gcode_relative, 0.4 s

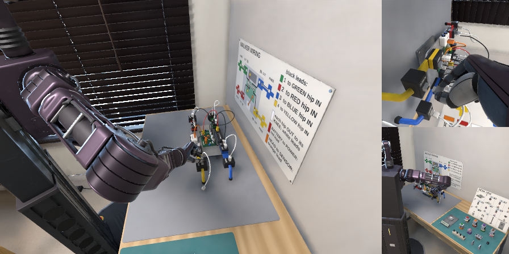R 393 -330 125, 64 -42 -64, 58 81 5, 3, tips 13 28 104, 14 49 106, 5 38 52, -9 36 47, -18 35 43. Base. Camera 69 -692 646, 50 63 -60, 74 -67 -8

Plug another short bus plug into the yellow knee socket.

G91 G1 X0.0 Y0.0 Z0.0 A0.0 B0.0 C0.0 S0.0
